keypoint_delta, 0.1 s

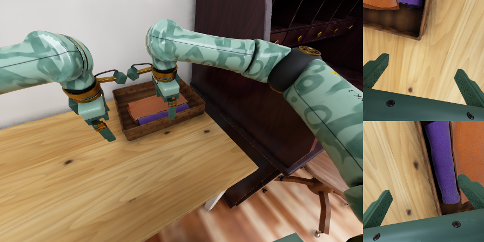R -59 294 369, -9 98 15, -43 -18 89, 110. L -232 296 282, -7 98 17, 43 18 -89, 110. Base. Head -14 46. Camera 1239, 0 72 70, 100 0 0

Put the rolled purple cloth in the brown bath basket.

R489495471501500501499499500 L479495465498500501498497501 B500500500 E501500
